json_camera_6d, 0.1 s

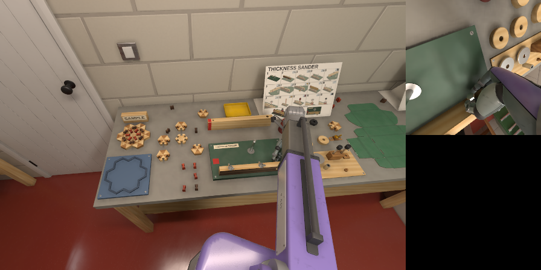R 349 114 895, -55 83 11, 70 38 61, 5, tips 15 31 122, 16 64 122, 6 36 86, -9 31 79, -18 32 70. Base. Camera 829, 0 -60 -80
{"arm": {"position": [0.349, 0.114, 0.895], "rotation": [-0.466, -0.409, 0.785, 0.697, 0.377, 0.610], "gripper": 0.005, "thumb": [0.015, 0.031, 0.122], "index": [0.016, 0.064, 0.122], "middle": [0.006, 0.036, 0.086], "ring": [-0.009, 0.031, 0.079], "little": [-0.018, 0.032, 0.070]}, "base": [0.000, 0.000, 0.000]}

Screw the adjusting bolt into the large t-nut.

{"arm": {"position": [0.348, 0.114, 0.896], "rotation": [-0.458, -0.407, 0.790, 0.705, 0.375, 0.602], "gripper": 0.002, "thumb": [0.015, 0.033, 0.122], "index": [0.016, 0.065, 0.123], "middle": [0.006, 0.036, 0.086], "ring": [-0.009, 0.031, 0.078], "little": [-0.018, 0.032, 0.071]}, "base": [0.000, 0.000, 0.000]}
